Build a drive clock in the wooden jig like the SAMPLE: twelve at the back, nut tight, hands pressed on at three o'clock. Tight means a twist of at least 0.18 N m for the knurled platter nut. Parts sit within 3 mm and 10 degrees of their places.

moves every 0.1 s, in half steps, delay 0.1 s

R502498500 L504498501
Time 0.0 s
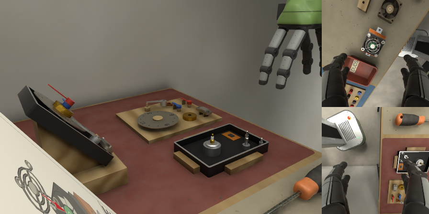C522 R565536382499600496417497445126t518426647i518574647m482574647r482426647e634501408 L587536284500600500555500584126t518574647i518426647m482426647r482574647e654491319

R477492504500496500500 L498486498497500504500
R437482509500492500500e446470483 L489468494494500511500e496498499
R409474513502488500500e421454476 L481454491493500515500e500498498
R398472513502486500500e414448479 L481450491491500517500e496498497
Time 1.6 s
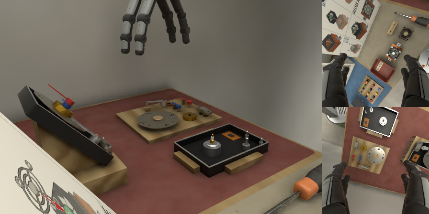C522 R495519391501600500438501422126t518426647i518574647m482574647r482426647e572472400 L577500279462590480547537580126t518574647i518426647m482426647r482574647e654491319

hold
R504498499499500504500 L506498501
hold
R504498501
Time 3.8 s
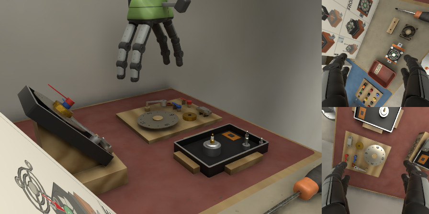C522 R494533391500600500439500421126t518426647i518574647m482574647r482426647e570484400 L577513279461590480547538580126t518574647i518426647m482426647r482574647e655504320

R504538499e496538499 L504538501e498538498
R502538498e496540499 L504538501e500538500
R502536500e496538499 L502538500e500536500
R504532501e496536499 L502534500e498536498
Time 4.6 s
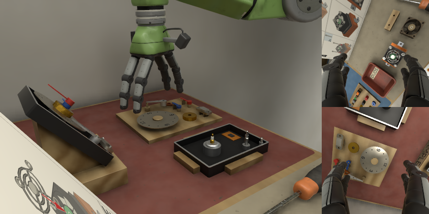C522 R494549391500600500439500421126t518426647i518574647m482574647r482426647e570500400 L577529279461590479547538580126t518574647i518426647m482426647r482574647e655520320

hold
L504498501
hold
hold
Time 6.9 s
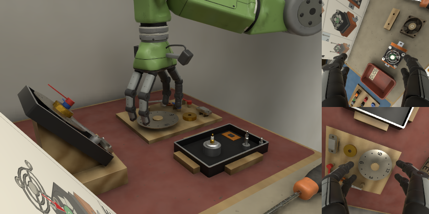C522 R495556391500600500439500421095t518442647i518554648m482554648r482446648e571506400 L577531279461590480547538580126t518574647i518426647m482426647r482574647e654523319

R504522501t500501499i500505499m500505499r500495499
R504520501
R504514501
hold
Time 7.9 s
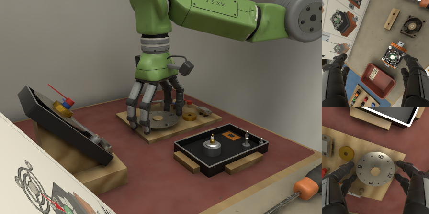C522 R496561390500600500438500421095t518445647i518556647m482556647r482444647e572509400 L577531279461590480547538580126t518574647i518426647m482426647r482574647e654523319

Rt500502500i500495500m500495500r500505500
Ri500495500m500495500r500505500
Rt500501500i500495500m500495500r500505500
Rt500497500i500495500m500501500r500501500
Rt500499500i500499500m500498500r500502500
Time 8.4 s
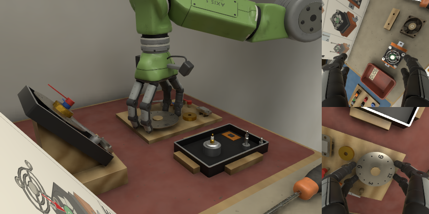C522 R496561390500600500438500421086t518448647i518550647m482551646r482449647e572509400 L577531279461590480547538580126t518574647i518426647m482426647r482574647e654523319

Ri500499500
R504494501
R504490501
R502482500
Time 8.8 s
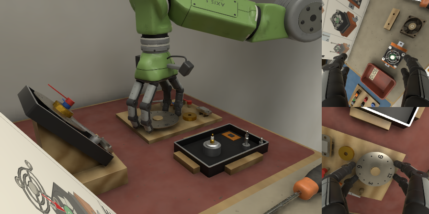C522 R496561390500600500438500421087t518447647i518550646m482551646r482449646e572509400 L577531279461590480547538580126t518574647i518426647m482426647r482574647e654523319

R502476500
R502474500
R504476501
R504482501
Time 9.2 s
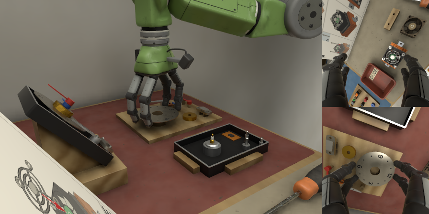C522 R496557390500600500438500421087t518447647i518550646m482551646r482449646e572508400 L577531279461590480547538580126t518574647i518426647m482426647r482574647e654523319

R504488501
hold
hold
hold
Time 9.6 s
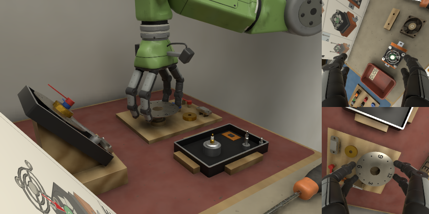C522 R496555390500600500438500421087t518447647i518550646m482551646r482449646e572506400 L577531279461590480547538580126t518574647i518426647m482426647r482574647e654523319

R527484470500498500500
R553472438
R572476415500498500500
R576488410
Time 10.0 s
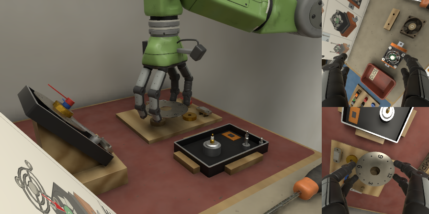C522 R502552383500600500439500421087t518447647i518550646m482551646r482449646e575507397 L577531279461590479547538580126t518574647i518426647m482426647r482574647e654523319

R577498408500498498500
R572502413500496498500
R561514427
R546524447e525518484
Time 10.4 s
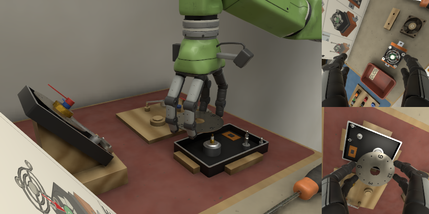C522 R517552364499600500441500420087t518447647i518550646m482551646r482449646e586510391 L577531279461590480547538580126t518574647i518426647m482426647r482574647e654523319

R527524472e512514492
R512514490e503508496
Re500502500
R502500500
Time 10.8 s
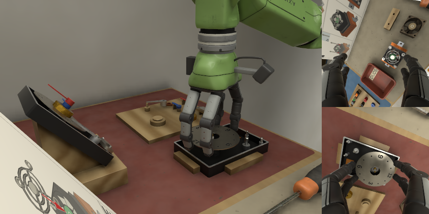C522 R521556359500600500441500420087t518447647i518550646m482551646r482449646e589514389 L577531279461590480547538580126t518574647i518426647m482426647r482574647e654523319

hold
hold
hold
R504506503491498507500
R505512505484498511500
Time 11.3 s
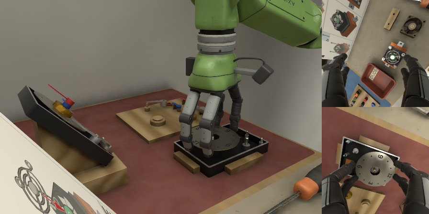C522 R521556359500600500441500420087t518447647i518550646m482551646r482449646e589513389 L577531279461590480547538580126t518574647i518426647m482426647r482574647e654523319

R505512505486500510500
R504508503493500507500
R504506501
R502504500
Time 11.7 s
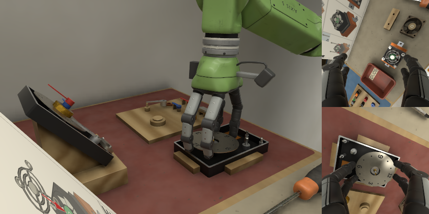C522 R521559359494599492442490420087t518447647i518550646m482551646r482449646e593519392 L577530279461590479547538579126t518574647i518426647m482426647r482574647e654523319

R502502498
hold
hold
hold
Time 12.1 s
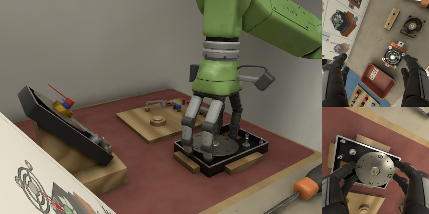C522 R521560359494599491442489420087t518447647i518550646m482551646r482449646e594520392 L577531279461590480547538580126t518574647i518426647m482426647r482574647e654523319

Rm500499500r500502500
Rt500498500i500502500m500502500r500499500
Rt500497500i500505500m500505500r500496500
Rt500497500i500506500m500505500r500495500
Rt500498500m500504500
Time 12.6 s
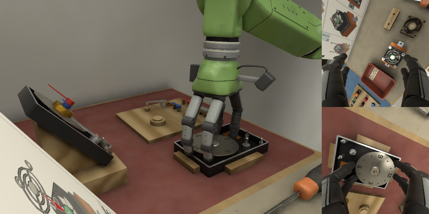C522 R521560359494599491442489419090t518446647i518552647m482552646r482448646e594520392 L577531279461590480547538580126t518574647i518426647m482426647r482574647e654523319

hold
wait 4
R502492500
R502482500
R502474500
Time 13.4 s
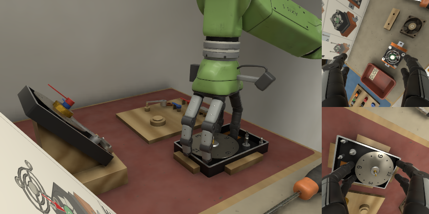C522 R521560359494599491442489419096t518444647i518556647m482556647r482444646e594520392 L577531279461590480547538580126t518574647i518426647m482426647r482574647e654523319

R504472501
R504476501
R502482500
hold
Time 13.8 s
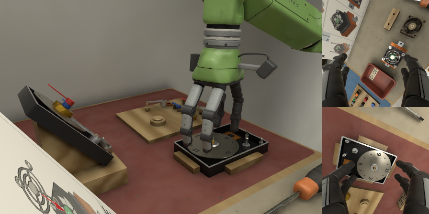C522 R521555359494599491442489419096t518444647i518556647m482556647r482444646e593517392 L577531279461590480547538580126t518574647i518426647m482426647r482574647e654523319

hold
hold
R502482514502490500500t500508500i500494500m500494500r500506500
R499468528502478498500t500514497i500489500m500489500r500512500
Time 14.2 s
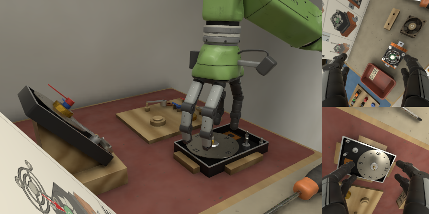C522 R521554359494599491442489420096t518444647i518556647m482556647r482444646e593517392 L577531279461590480547538580126t518574647i518426647m482426647r482574647e654523319

R495472538502468498500t500513497i500488499m500488499r500513499
R495488540504464499500t500507498i500488493m500488493r500513493
R495496542504462499500t500503498i500487488m500487488r500513487
R494498544504462499500t500506493i500488486m500488486r500512486
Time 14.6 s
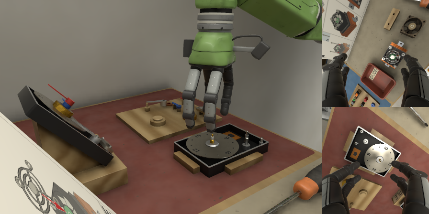C522 R520549366496600492459491409069t518458644i518543645m482543645r482458645e592512394 L577531279461590480547538580126t518574647i518426647m482426647r482574647e654523319

R494498546504462499500t500511487i500489490m500489490r500510490
R494498546504462499500t500511489i500496495m500497495r500503496
R494498544504460501500i500497499m500497499r500502499
R494498544504460501500t500504498i500497500m500497500r500503500
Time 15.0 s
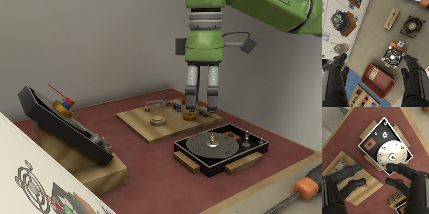C522 R518549375499600494485494401044t518469633i518529631m482529631r482471631e591509397 L577531279461590480547538580126t518574647i518426647m482426647r482574647e654523319

R494498544504462501500t500502502i500496499m500496499r500504499
R494496544504462501500t500503501i500485494m500485494r500515494
R494496544504462501500t500499499i500499500m500499500r500501500
R494498544504462501500t500501498
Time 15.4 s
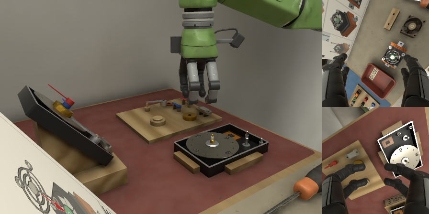C522 R516549384500600496514496401035t518473633i518523629m482524629r482476629e590506400 L577531279461590480547538580126t518574647i518426647m482426647r482574647e654523319

R495502542504462501500e498484510 Le498500500
R498508536504464501500
R499518530504472503500
R500530524504482503500
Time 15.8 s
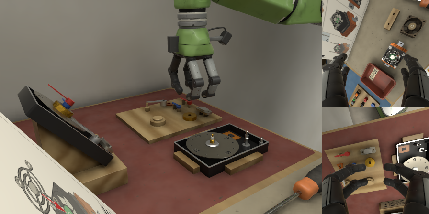C522 R515550393501600499540499408036t518474631i518525631m482526631r482475630e590503402 L577531279461590480547538580126t518574647i518426647m482426647r482574647e654523319

R500540514
R501544506
R502532500
R504516501500500500500
